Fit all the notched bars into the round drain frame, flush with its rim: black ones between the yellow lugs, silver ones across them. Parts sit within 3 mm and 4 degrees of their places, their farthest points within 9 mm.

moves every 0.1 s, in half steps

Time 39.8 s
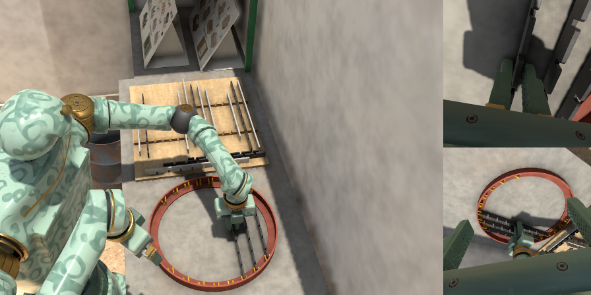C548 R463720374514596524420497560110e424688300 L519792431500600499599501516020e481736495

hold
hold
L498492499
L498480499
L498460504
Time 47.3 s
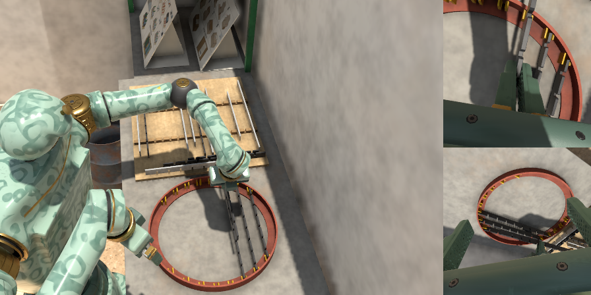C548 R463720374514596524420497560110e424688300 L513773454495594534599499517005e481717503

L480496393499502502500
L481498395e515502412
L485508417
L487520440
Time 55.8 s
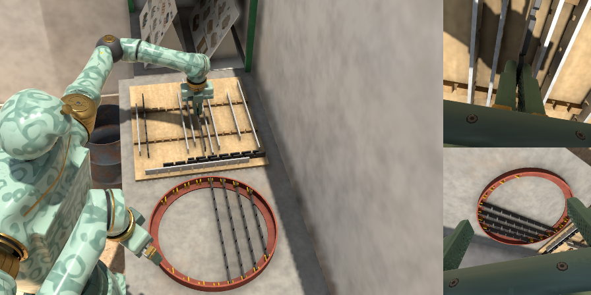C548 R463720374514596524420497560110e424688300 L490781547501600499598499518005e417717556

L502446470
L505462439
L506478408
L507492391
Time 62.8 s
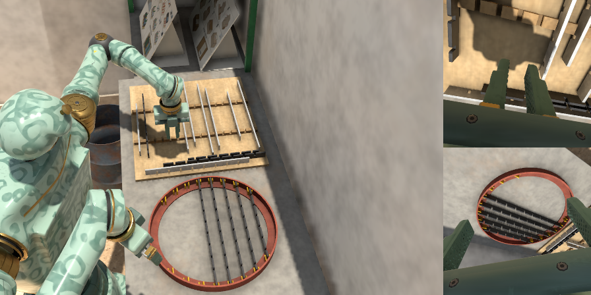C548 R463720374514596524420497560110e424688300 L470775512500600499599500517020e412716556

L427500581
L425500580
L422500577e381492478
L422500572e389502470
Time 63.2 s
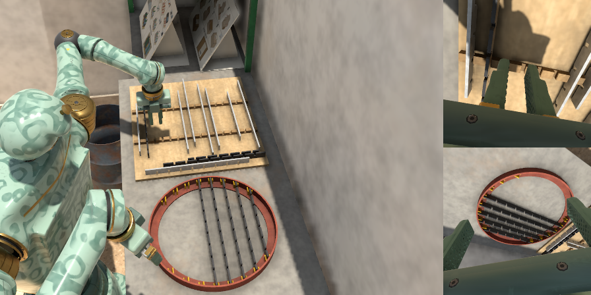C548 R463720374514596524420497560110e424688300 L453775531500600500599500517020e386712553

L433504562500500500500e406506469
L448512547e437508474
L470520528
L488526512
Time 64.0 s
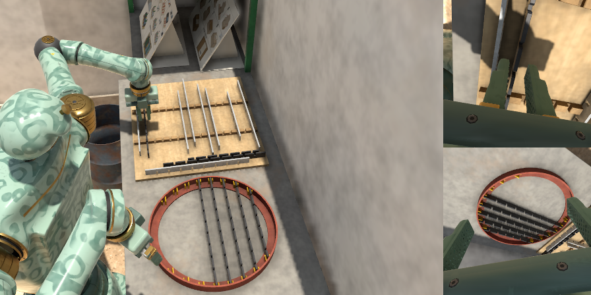C548 R463720374514596524420497560110e424688300 L443780540500600500599500517020e370715548

hold
L500502500500498500500
L499508502
L499516502
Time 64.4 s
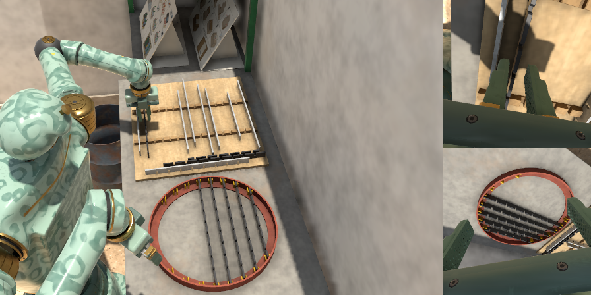C548 R463720374514596524420497560110e424688300 L443782540500600500598500518020e371715548

L502522501
L502524501
L500526500e499516502
L498522499
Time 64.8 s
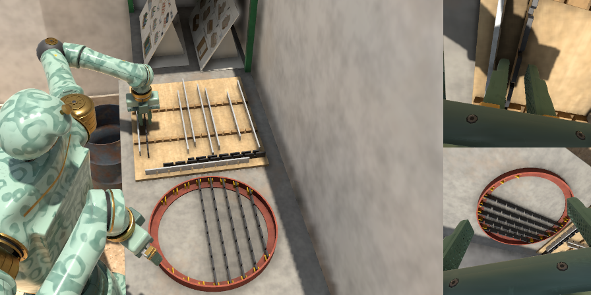C548 R463720374514596524420497560110e424688300 L443787540500600500598500518020e371717549

L500518500
L500512500
hold
hold
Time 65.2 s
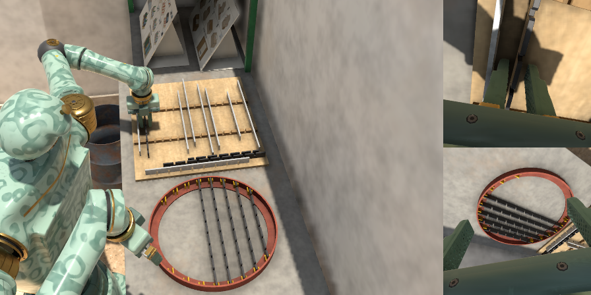C548 R463720374514596524420497560110e424688300 L443789540500600500598500518020e372718549

L500498500500500500480
hold
hold
L500500500
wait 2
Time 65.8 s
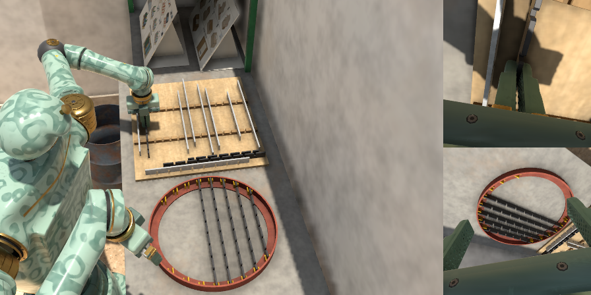C548 R463720374514596524420497560110e424688300 L443789540500600500598500518005e372718549

L500486500
L500472500
L500454500e491486496
L501444498e491484496
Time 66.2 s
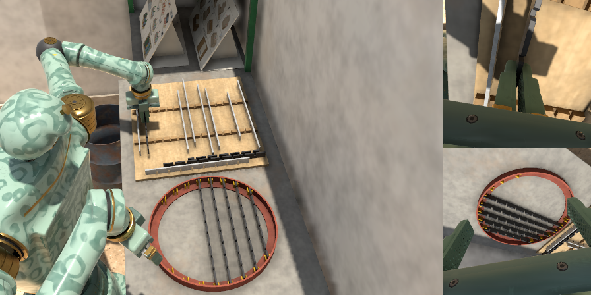C548 R463720374514596524420497560110e424688300 L443783540500600500598500518005e371716548

L509440491e502478501
L519446482
L541462461
L561480442e581490530
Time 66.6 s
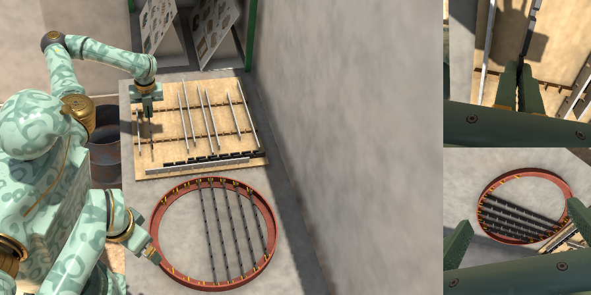C548 R463720374514596524420497560110e424688300 L449773534500600500598500518005e376711550

L574492428e606502532
L580496419e621510528
L575496415e625516519
L570498411501502498500
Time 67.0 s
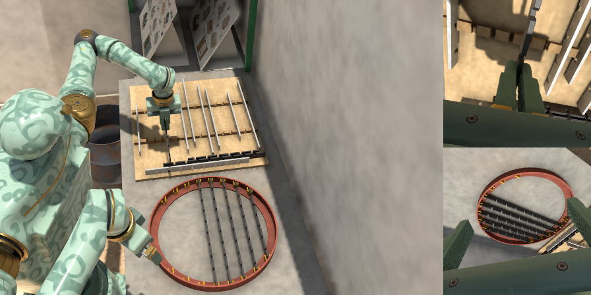C548 R463720374514596524420497560110e424688300 L465773517500600500598500518005e400713556

L565498408
L560498404
L556496400
L548498397
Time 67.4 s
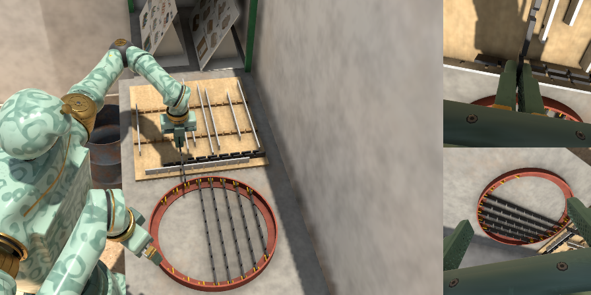C548 R463720374514596524420497560110e424687300 L478773496500600500598500518005e427719554

L539498393
L531498391
L524496388e604516435
L516498386498502499500
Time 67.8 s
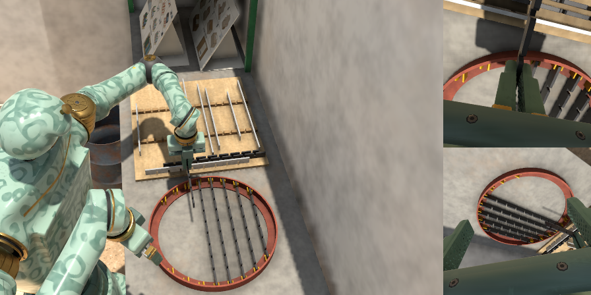C548 R463720374514596524420497560110e424687300 L484773473500600500598500518005e452726542

L509496386
L501498384
L494498386
L487498387
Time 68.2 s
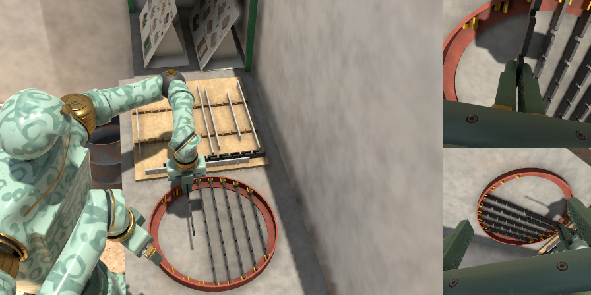C548 R463720374514596524420497560110e424687300 L484773452500600500599500517005e470727524

L484496388
L481500395
L484510414
L488520438
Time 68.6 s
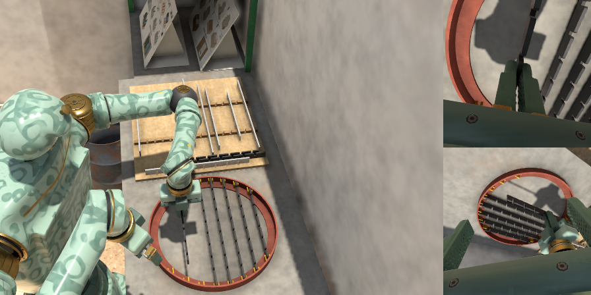C548 R463720374514596524420497560110e424687300 L481775429500600501599500517005e480725504

L491532465e507534470
L496538485e499540488
L500536496e496534498
L500528500e497520503
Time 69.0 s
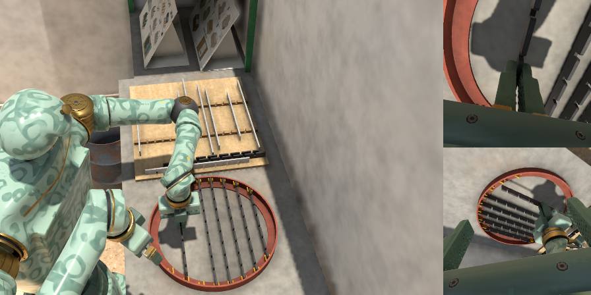C548 R463720374514596524420497560110e424687300 L480782425500600500599500517005e481732499

L497516501
hold
hold
hold
L500502500499502502500
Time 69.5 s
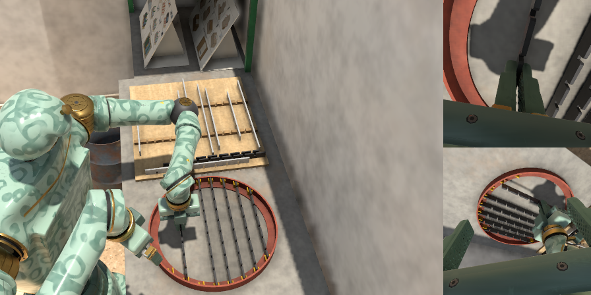C548 R463720374514596524420497560110e424688300 L480784425500600500599500517005e480734499

L498508499
L497512501
L497512501
L497514501
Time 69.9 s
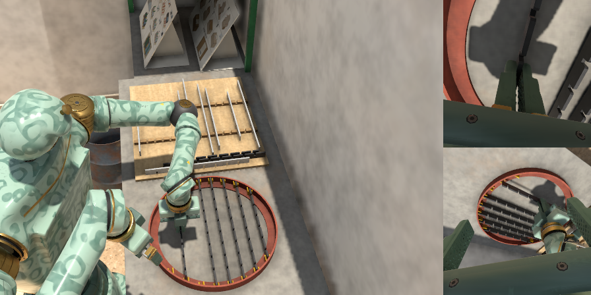C548 R463720374514596524420497560110e424688300 L480787425499600499599501516005e480736499

L498514499
L500516500
L500518500
L498516499498500499500
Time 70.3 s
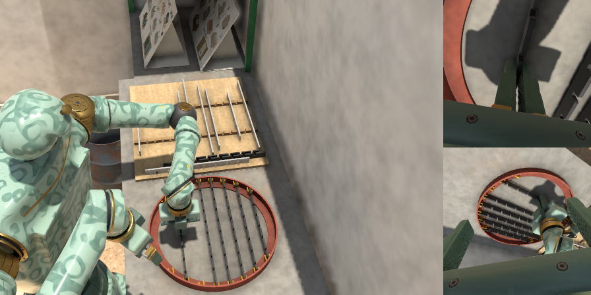C548 R463720374514596524420497560110e424688300 L480791425499600499599501516005e479739499

L498514499
hold
L499502502
hold
hold
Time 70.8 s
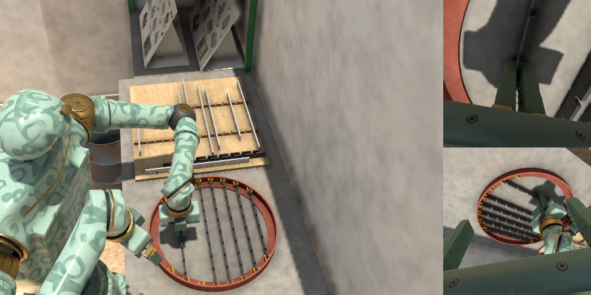C548 R463720374514596524420497560110e424688300 L480792425499600499599501516005e479740500

L499502502500500500515
hold
hold
hold
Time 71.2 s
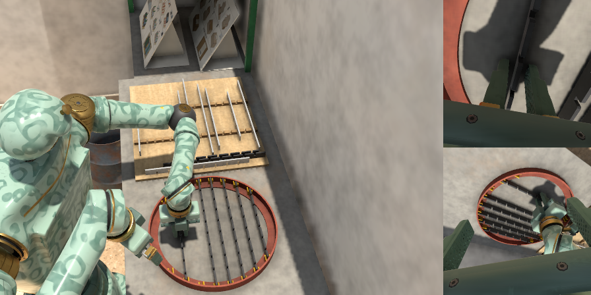C548 R463720374514596524420497560110e424688300 L480792425499600499599501516020e479740500

L498492499
L498480499
L499460502
L502440505
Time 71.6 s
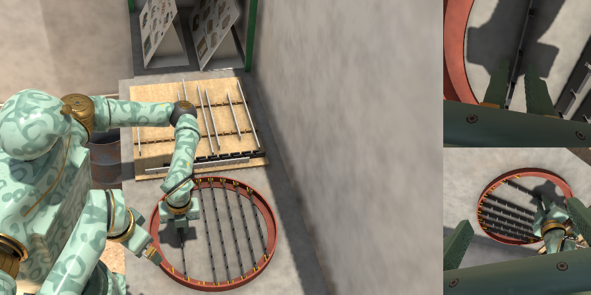C548 R463720374514596524420497560110e424688300 L480787426499600499599501516020e479737500

L504438511
L506450516500498500500
L507468523500488500500e497478523
L511476529500476500500e493486525
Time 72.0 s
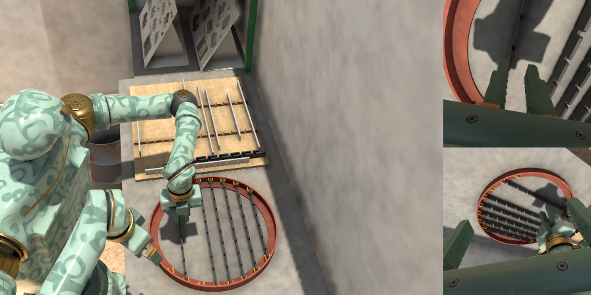C548 R463720374514596524420497560110e424688300 L481777429500600498598501522020e480729503

L517482545502462501500
L524488563502450501500
L530494579500444500500
L532498585500442500500
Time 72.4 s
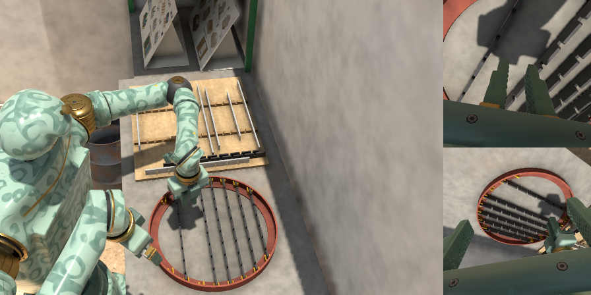C548 R463720374514596524420497560110e424688300 L487775443500600499584501555020e475726515

L534500585500444500500
L534500585500444500500
L534498585500442500500
L534498585500442500500
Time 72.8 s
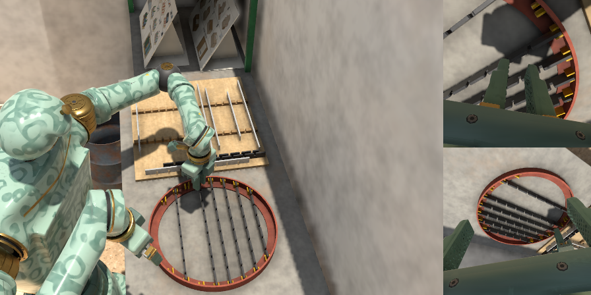C548 R463720374514596524420497560110e424688300 L495775461500600498553502585020e466723528

L534500585502444501500
L532500585502444501500
L534498585500442500500
L534498585501442498500
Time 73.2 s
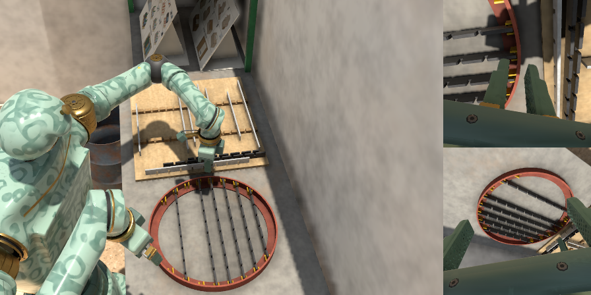C548 R463720374514596524420497560110e424688300 L502775480500600498514502599020e457722538

L530500579503448499500
L525502566502454501500
L518508548500466500500
L511516529501480498500
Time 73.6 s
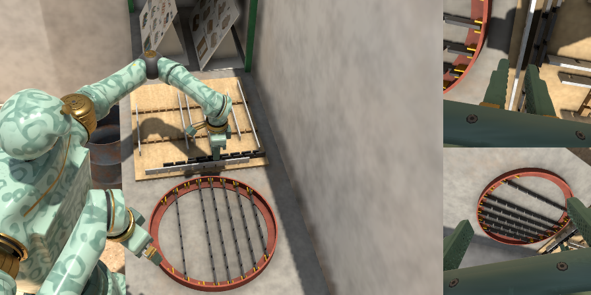C548 R463720374514596524420497560110e424688300 L507777492500600499485501599020e452721542

L506522516
L502526505500498500500
L500522500
hold
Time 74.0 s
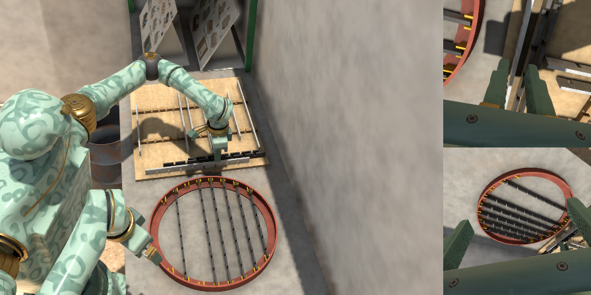C548 R463720374514596524420497560110e424688300 L508782493500600499482501598020e452723542

L498502499
hold
hold
L499508502
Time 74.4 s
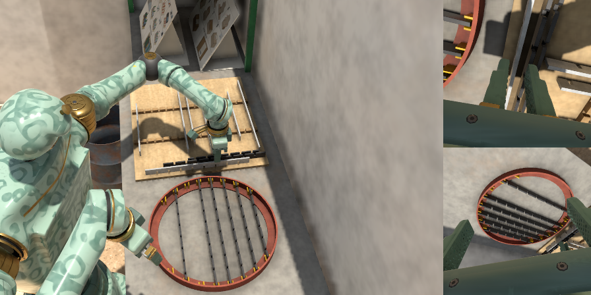C548 R463720374514596524420497560110e424688300 L508782493500600499483501598020e452723542

L499516502502500501500
L499518502
L499514502
L497512501
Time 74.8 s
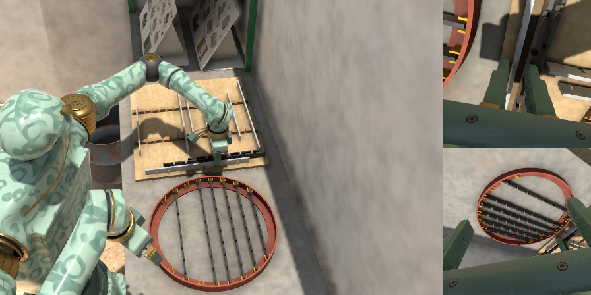C548 R463720374514596524420497560110e424688300 L508786494500600500482500598020e452724542

L498510499
L495508498
L486508496
L475508493500500500500
